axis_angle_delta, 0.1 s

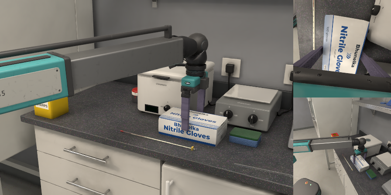R 421 -797 54, 0 0 -100, 71 -71 0, 128. Camera -605 -343 510, 91 -25 -32, -27 -96 0

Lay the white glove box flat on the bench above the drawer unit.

position: 0.0 0.0 -0.5
